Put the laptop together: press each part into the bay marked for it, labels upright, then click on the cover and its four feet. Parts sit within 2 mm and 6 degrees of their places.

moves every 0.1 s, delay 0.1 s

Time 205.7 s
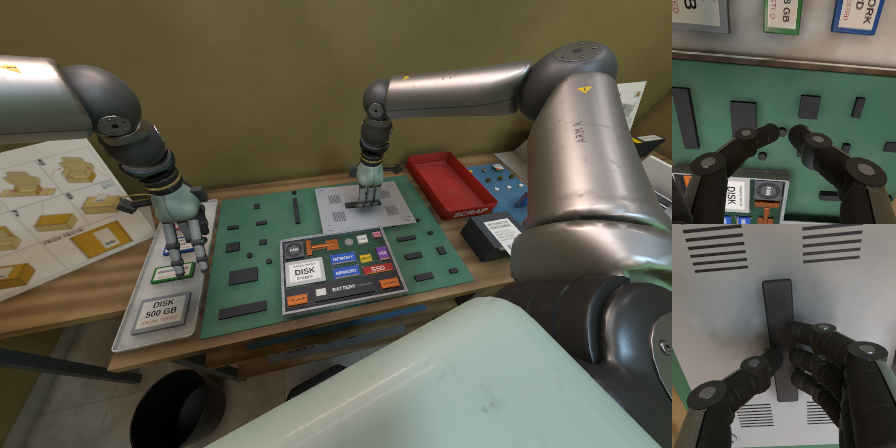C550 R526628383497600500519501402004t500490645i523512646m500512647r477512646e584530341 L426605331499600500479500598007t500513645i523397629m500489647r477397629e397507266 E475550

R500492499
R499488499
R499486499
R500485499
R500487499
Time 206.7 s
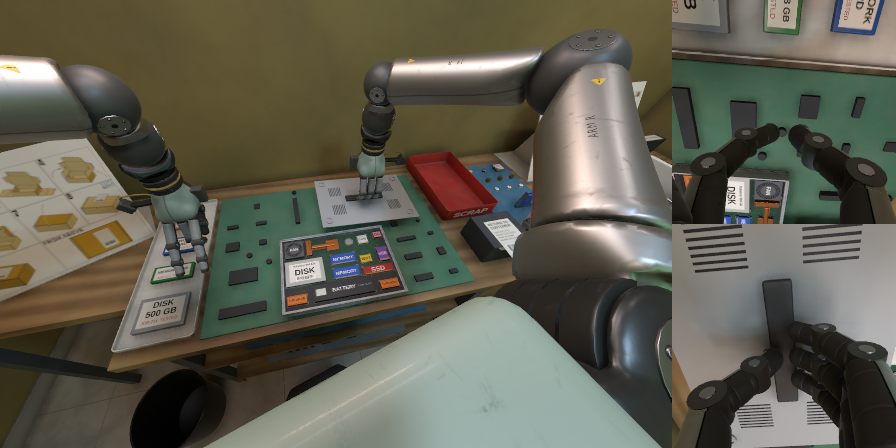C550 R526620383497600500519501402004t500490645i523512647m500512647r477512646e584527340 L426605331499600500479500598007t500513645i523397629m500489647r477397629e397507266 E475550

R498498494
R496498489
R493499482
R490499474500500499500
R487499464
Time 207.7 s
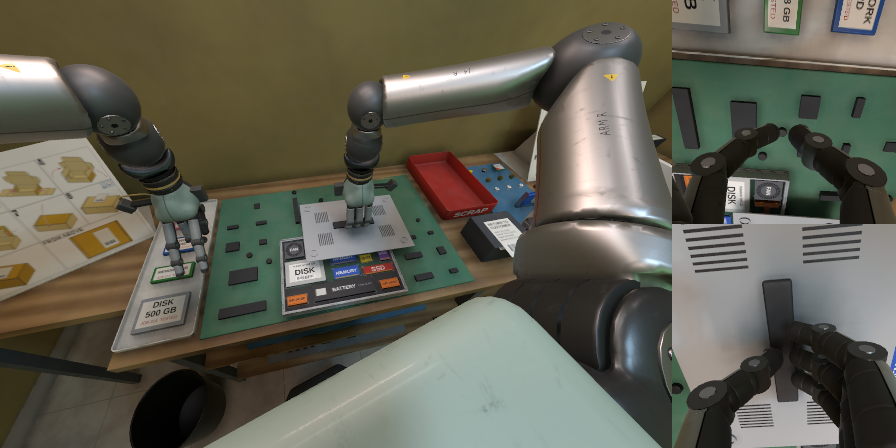C550 R514620351499600500519501402004t500490645i523512647m500512647r477512646e584525339 L426605331499600500479500598007t500513645i523397629m500489647r477397629e397507266 E475550

R483501452
R483500455
R486499462
R490499470499499499500
R493500480
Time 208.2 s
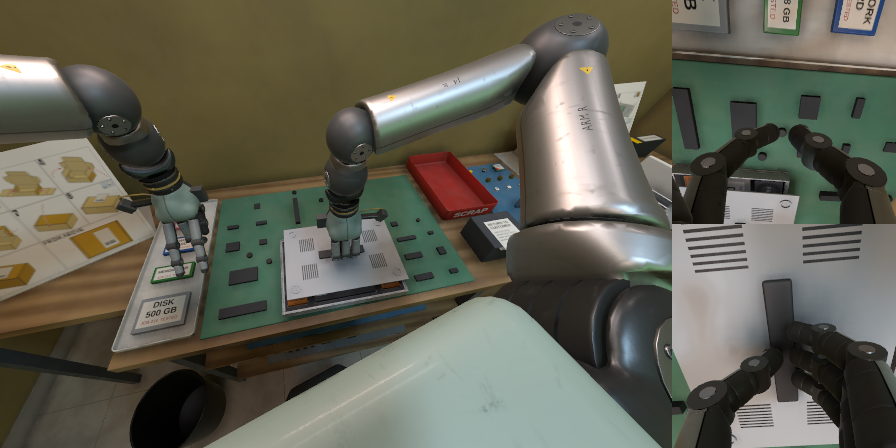C550 R506621329500600500519500402004t500490645i523512647m500512647r477512646e574524342 L426605331499600500479500598007t500513645i523397629m500489647r477397629e398507266 E475550

R496501487500500500500e490497501
R498502494
R499503497
R500502499
hold
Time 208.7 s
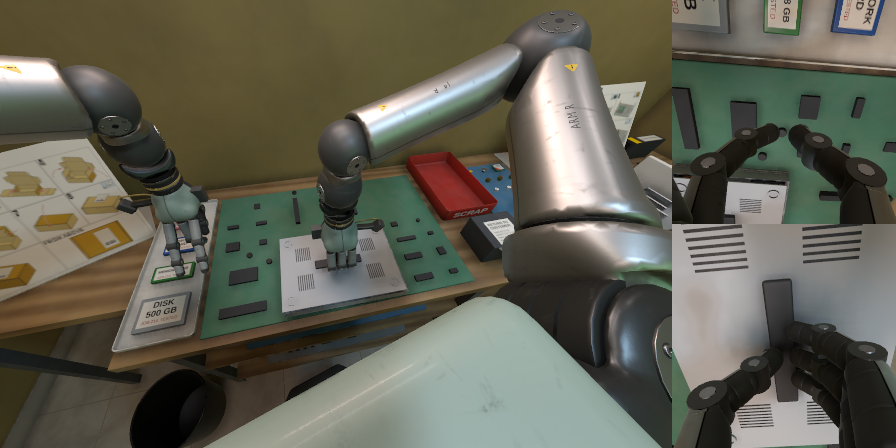C550 R505623326500600500519500402004t500490645i523512647m500512647r477512646e571524342 L426605331499600500479500598007t500513645i523397629m500489647r477397629e397507266 E475550

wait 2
R501500499
R502501500
R502501500
R501502499
R500503499
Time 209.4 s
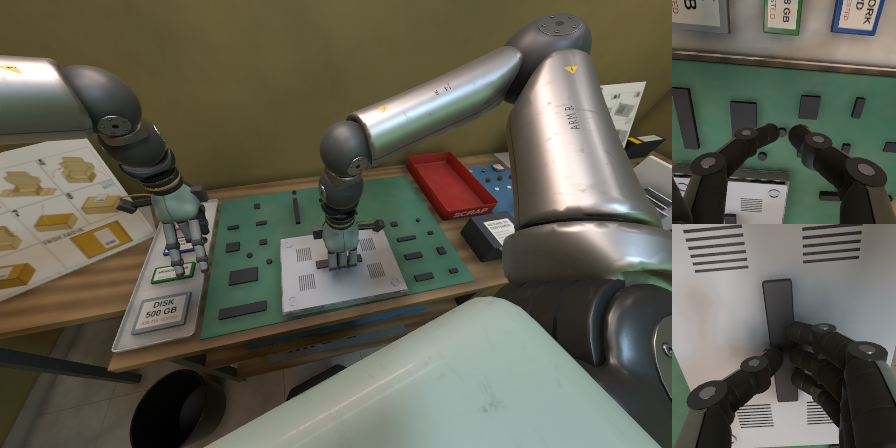C550 R506623326500600500519500402004t500490645i523512647m500512647r477512646e572524342 L426605331499600500479500598007t500513645i523397629m500489647r477397629e397507266 E475550

R500503499
R500503499
R500504499
R500506499
R500508499
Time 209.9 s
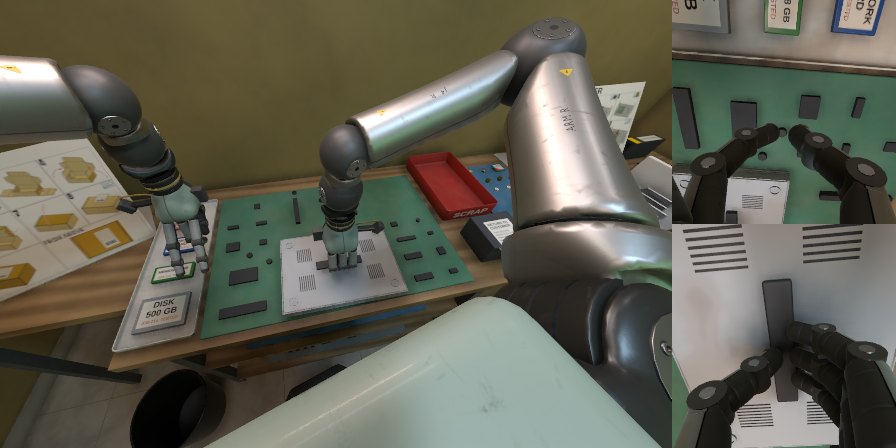C550 R505625327500600501519501402004t500490645i523512647m500512647r477512646e571525343 L426605331499600500479500598007t500513645i523397629m500489647r477397629e397507266 E475550

R501510499
R501511499
R501511499
hold
hold
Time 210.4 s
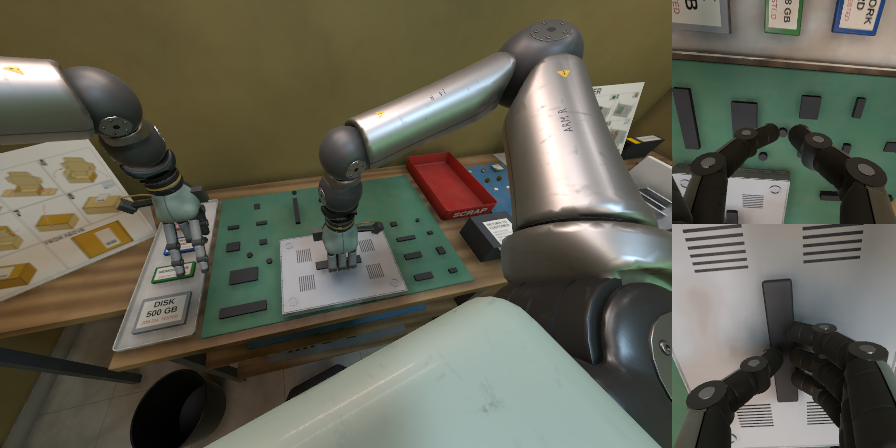C550 R505625327500600501519501402004t500490645i523512646m500512646r477512646e571526344 L426605332499600500479500598007t500513645i523397629m500489647r477397629e397507267 E475550

R501505499t500510496r500495499 L504504501500498500500
R500499499500500500500t500504497i500498499m500497499r500498499 L510509502500495500500
R500497499t500497499i500501500m500501500r500501500 L519516503501492500500
R501494499t500494500i500502500m500502500r500502500 L527523503501488500500
R503491501t500493501m500502500 L530527504501487500500
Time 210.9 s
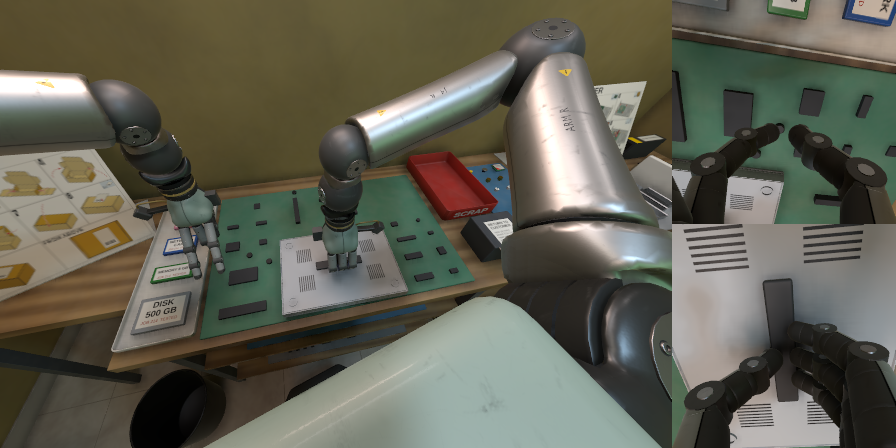C550 R506624327500600501519501402006t500488644i523513646m500513646r477513646e571525343 L433612333499600500467499594007t500513645i523397629m500489647r477397629e400512271 E475550

R507490505t500496501 L529527504502487500500
R513491512 L521519503502490500500
R519491518e523491490 L514513501501494500500
R526491524e528488486 L506508500500497500500
R531490531e534496486 L502506499
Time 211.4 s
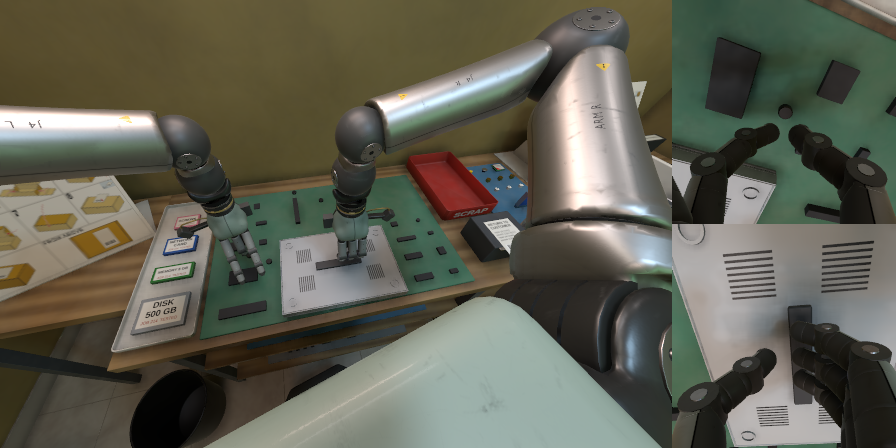C550 R514619335500600501519501402012t500485645i523514646m500514647r477514646e583521338 L443622335499600502452498588007t500513645i523397629m500489647r477397629e403519278 E475550

R534490534e535504487 L500503499
R535491535500499500500e531506487
R535491534
R534491533500500499500
R534491534
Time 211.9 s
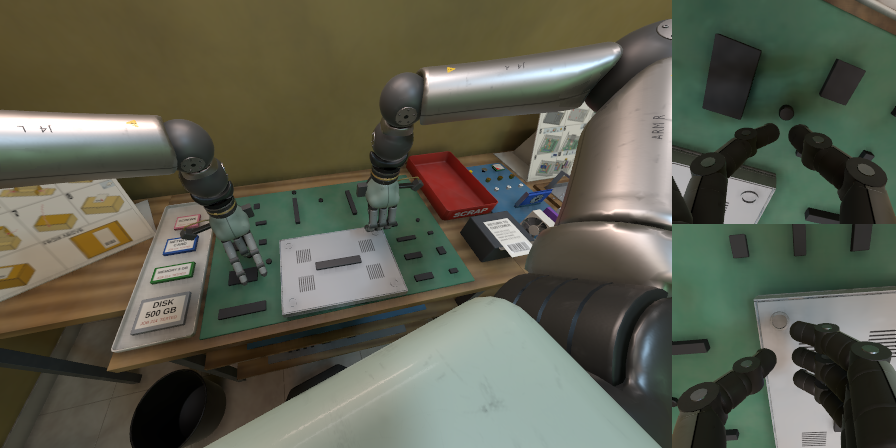C550 R531615352499600500520500402012t500485645i523514646m500514647r477514646e598524332 L443624335499600502452498588007t500513645i523397629m500489647r477397629e403519279 E475550

R534491534
R534491534e510501493
R535490534
R534490534
R534491534500499499500
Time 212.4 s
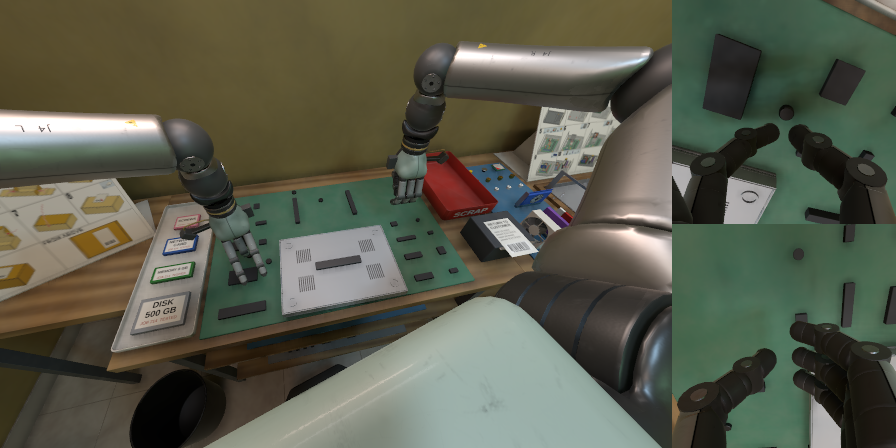C550 R552610374500600500520500402012t500485645i523514646m500514647r477514646e606526327 L443623335499600502452498588007t500513645i523397629m500489647r477397629e403519279 E475550

R534491534e495495502
R532491532e493493503
R527492527e492495504
R521494520e491497505
R513495513e492497504
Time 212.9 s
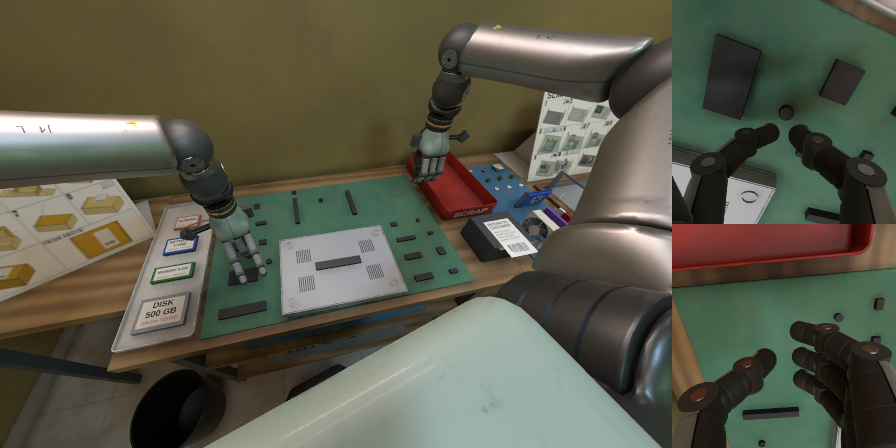C550 R568606391500600499521499402012t500485645i523514646m500514647r477514646e604524328 L443623335499600502452498588007t500513645i523397629m500489647r477397629e403519279 E475550

R507496507
R503497503
hold
hold
hold
L499505499500501500500
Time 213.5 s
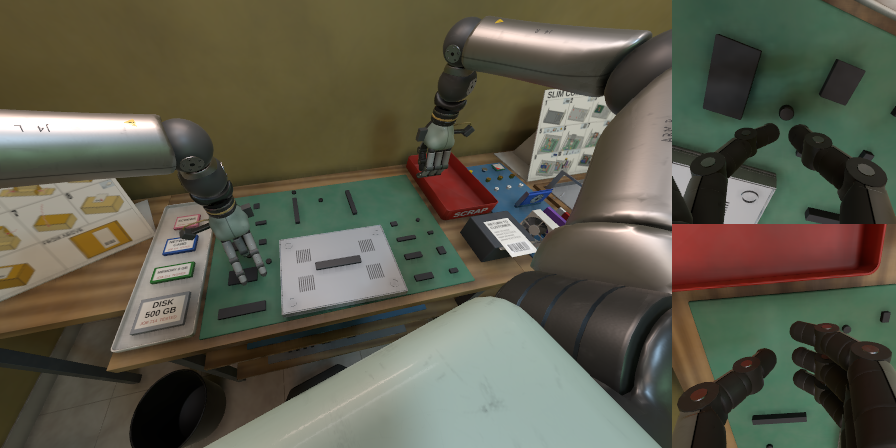C550 R570605393501600500521499402012t500485645i523514646m500514647r477514646e603524328 L443623335499600502452498588007t500513645i523397629m500489647r477397629e403519279 E475550

L499510499500502500500
L499512499500502500500
L499511499501502500500
L499509499
L500507498500501500500
